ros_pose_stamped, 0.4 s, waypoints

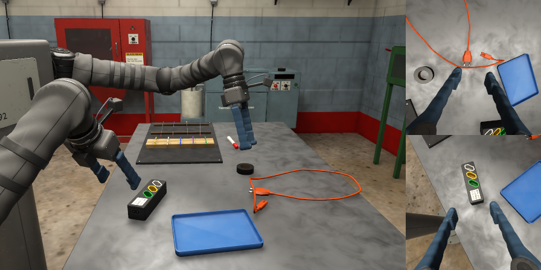R 412 -40 141, 1 57 -82, 100 -6 -2, 70. L 667 246 160, 28 -15 -95, -9 -99 13, 50. Camera 795 -630 466, -27 91 -31, 96 29 0
right_pose: {position: {x: 0.4125, y: -0.0398, z: 0.1412}, orientation: {x: -0.696, y: -0.652, z: -0.211, w: 0.215}}
right_gripper: {position: 0.0700}
left_pose: {position: {x: 0.6666, y: 0.2456, z: 0.1600}, orientation: {x: 0.986, y: -0.033, z: 0.146, w: 0.070}}
left_gripper: {position: 0.0502}

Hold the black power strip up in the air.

right_pose: {position: {x: 0.4215, y: 0.0165, z: 0.0783}, orientation: {x: -0.682, y: -0.710, z: -0.119, w: 0.126}}
left_pose: {position: {x: 0.7208, y: 0.2427, z: 0.0536}, orientation: {x: 1.000, y: -0.002, z: 0.001, w: -0.005}}
